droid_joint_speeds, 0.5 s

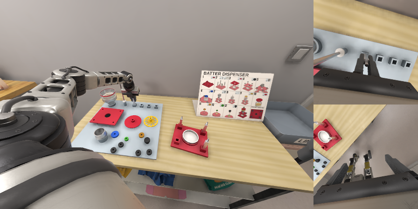R joints 116 48 -93 115 -67 97 -112, 365 -172 330, 0 0 -100, 0 -100 0, 110. L joints 73 68 -92 60 -93 58 26, 487 580 71, 22 13 -97, 53 -85 0, 12. Torso joints 468. Base. Head 39 39. Camera 107 54 532, 60 49 -63, 63 -78 0

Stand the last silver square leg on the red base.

[0.00, 0.00, 0.00, 0.00, 0.00, 0.00, 0.00, 0.00, 0.15, 0.10, 0.05, 0.18, -0.08, 0.20, 0.07, 1.00, 0.000, 0.000, 0.000, 0.000, 0.00, 0.00]
